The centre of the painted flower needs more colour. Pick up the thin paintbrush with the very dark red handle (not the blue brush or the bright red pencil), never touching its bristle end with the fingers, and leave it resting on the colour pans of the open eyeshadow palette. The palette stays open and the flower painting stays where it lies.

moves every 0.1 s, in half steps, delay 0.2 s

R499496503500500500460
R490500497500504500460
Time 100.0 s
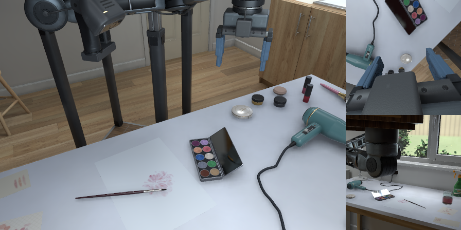C535 R536570404499600500405499532094e500542481

R476504488500510500460e499498503
R449512471500518500500e500492496
R423520454500528500460e500474494
R405530442500538500468e498452490
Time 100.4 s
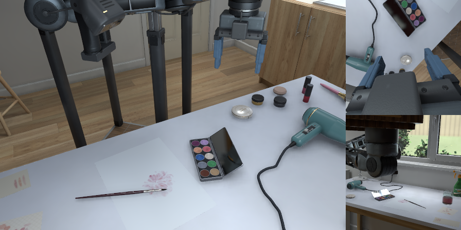C535 R532572401500600500408499539078e500541481

R397530438498542501500e500458478
R393534438498542501500e503492466
R392532436498542501500e506516452
R391532434498542501500e506520441
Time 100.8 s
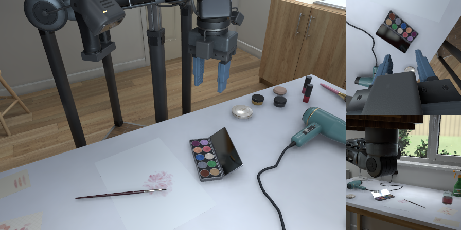C535 R511579388500600500422500563046e500535476

R394532435500540500500e504518431
R394538437500540500500e502522426
R397544438498542501500e500530425
R400554441498542501500e497532428
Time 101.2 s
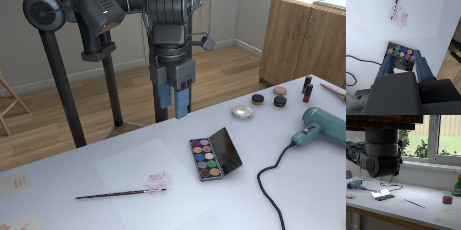C535 R486588372500600501447500585046e501539463

R408566445498542501500
R420584453500540500500
R435594462500540500500
R453602474500534500500e489560463
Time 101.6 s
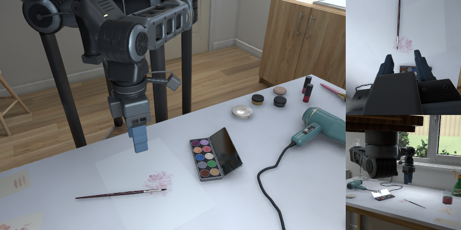C535 R470602362500600500471500596046e500547448

R472596485498524501500e489560479
R487576495498514501500e490558491
R494554500e494546500
R499524503e496522502
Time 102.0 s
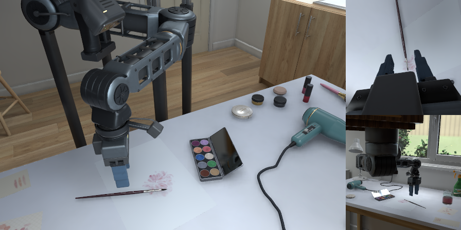C535 R463622358500600500490500599046e498560442

Re499508503
hold
hold
hold
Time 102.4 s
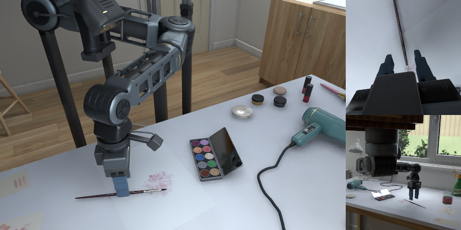C535 R463625358500600500490500600046e497563442

hold
hold
R499492503
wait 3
R497498503500500500478
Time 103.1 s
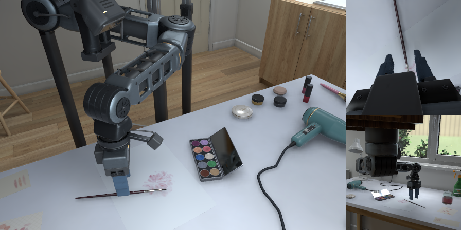C535 R463625358500600500490500599046e497562442

R498502505
R498506505
R500508504499500498500
R497508503
R497508503
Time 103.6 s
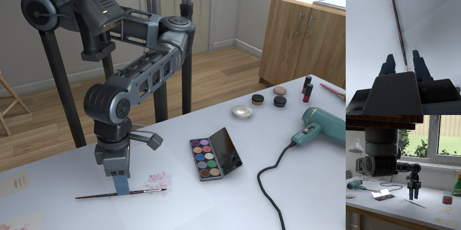C535 R463626359500600500490500599031e497563443

R497508503500502500500
R499508503
R499508503
R499508503
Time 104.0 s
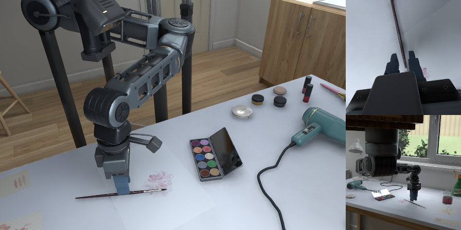C535 R463629359500600500491500600024e497565443

R499508503
R499508503
R499508503
R500508500
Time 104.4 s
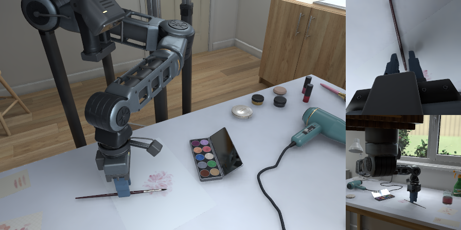C535 R463631359500600500491500600024e497566443

R500508500
R499508503
R499508503
R499508503
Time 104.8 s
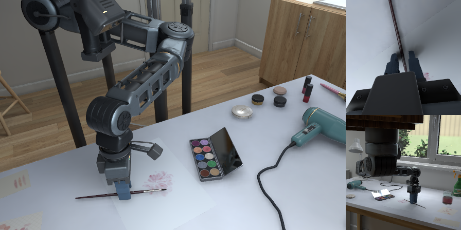C535 R463634359500600500491500600024e496568443

R499496503
hold
hold
hold
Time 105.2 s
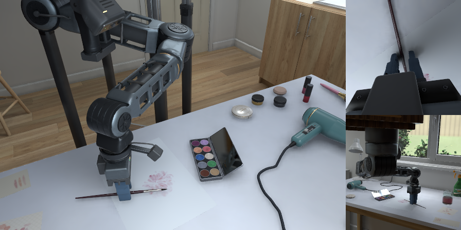C535 R463634359500600500491500600024e496568443

hold
hold
hold
R499494503500500500476
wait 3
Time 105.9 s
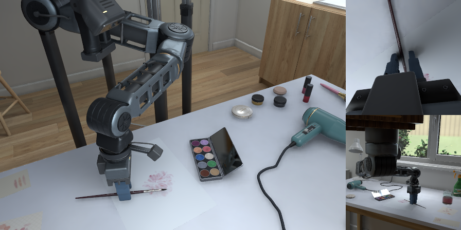C535 R463634359500600500491500600020e496568443

hold
hold
hold
hold
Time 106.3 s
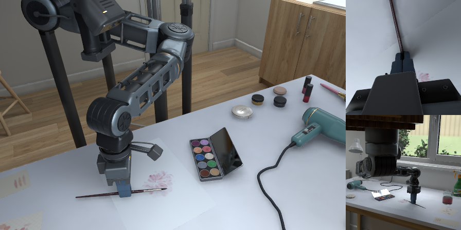C535 R463634359500600500491500600006e496568443

R498484501
R499470503500498500500
R503446503500494500500
R509428505500484500500
R524422512500466500500
R541428520500450500500e512464530
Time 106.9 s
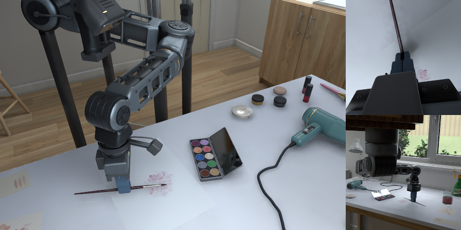C535 R463626359500600500488500599006e498563443

R557444529498442501500e511474543
R569462530498440501500e510482546
R577482536500440500500
R580492537500440500500
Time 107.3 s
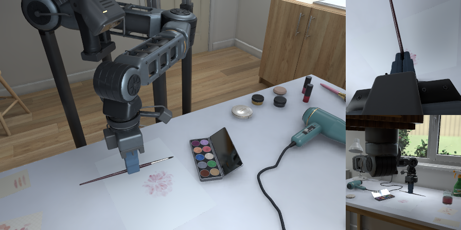C535 R473613363500600500454500589006e500558451

R580494537500440500500
R579496535500440500500
R579498535500440500500e501496540
R580498537500440500500
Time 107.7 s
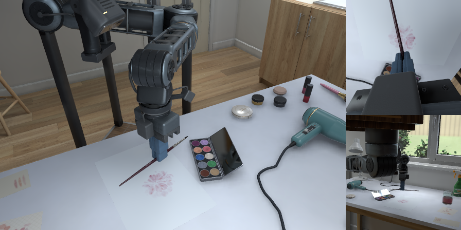C535 R491612371500600500417500556006e501559461

R580500537499440498500
R577506536499442498500
R567514533500448500500
R554522526500458500500
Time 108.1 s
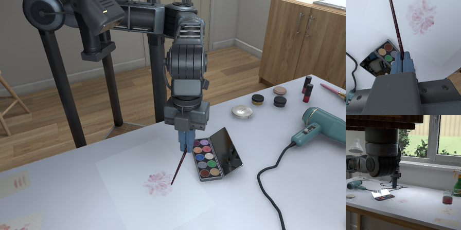C535 R506613377500600500402500521006e500559468

R532522515499476498500
R512518508
R501508502e500500500
R499502503500500500500e501496497
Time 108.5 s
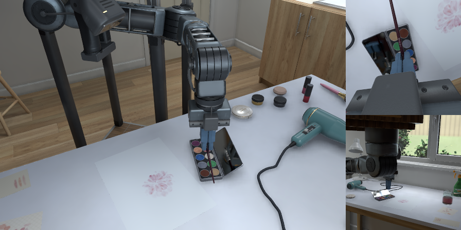C535 R516618381500600499400500496006e500563471

hold
hold
R497510499500502500500
R496526495
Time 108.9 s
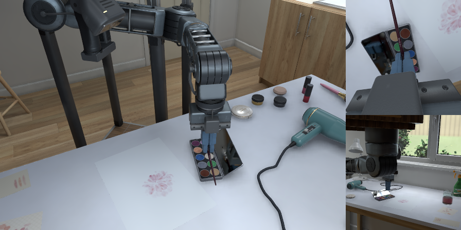C535 R516619381500600500400500496006e500562471

R496542495500504500500
R497546497
R496538500500502500500
R498524501
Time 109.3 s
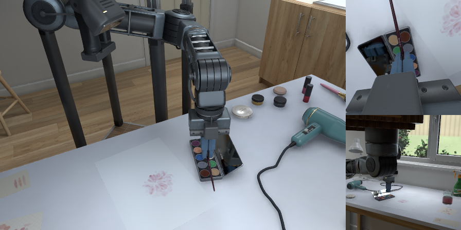C535 R516626380500600500400500498006e499567469

R499512503
R499506503
hold
hold
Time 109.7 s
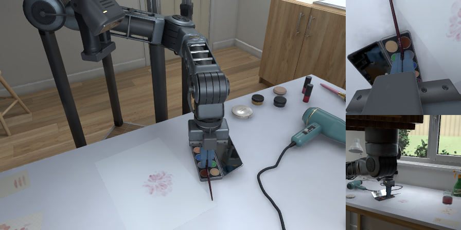C535 R515631380500600500400500499006e498569469

hold
R499496503500500500520
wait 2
R500496500
hold
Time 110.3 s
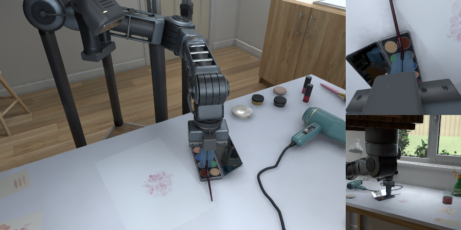C535 R515631380500600500400500499013e498569469

hold
R499486503e503488501
R499470503e504480505
R499444503e507468501
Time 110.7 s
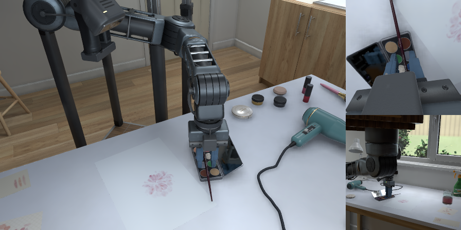C535 R515631380500600500400500499026e499569469

R499418503e508460503
R499400503e509448501
R499394503e508446499
R499408503e506454498
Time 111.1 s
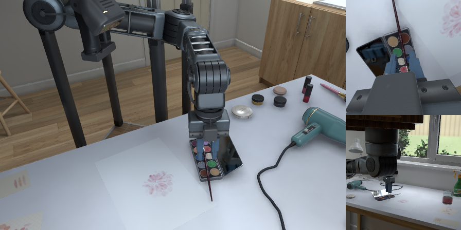C535 R515616380500600500400500499026e500560470

R498432501e504466494
R498460501e502476499
R499482503e501490497
hold
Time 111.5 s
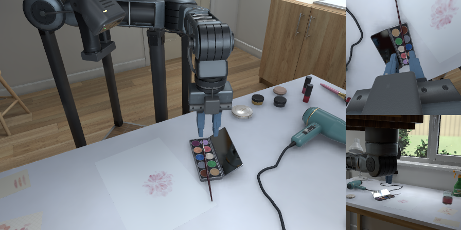C535 R515602380500600500400500499026e501552469

hold
hold
hold
hold
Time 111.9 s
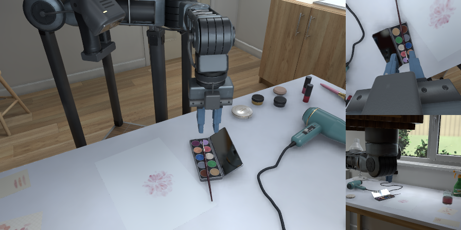C535 R515601380500600500400500499026e501552469

hold
hold
hold
hold
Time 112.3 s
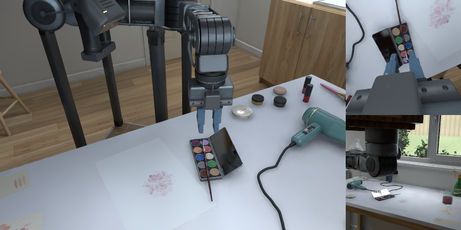C535 R515601380500600500400500499026e501552469

hold
hold
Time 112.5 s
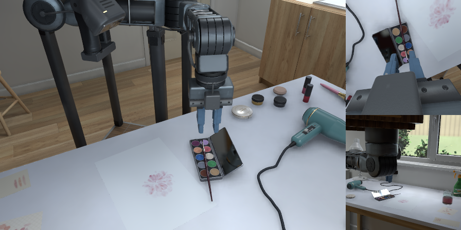C535 R515601380500600500400500499026e501552469

hold
hold
hold
hold
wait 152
done
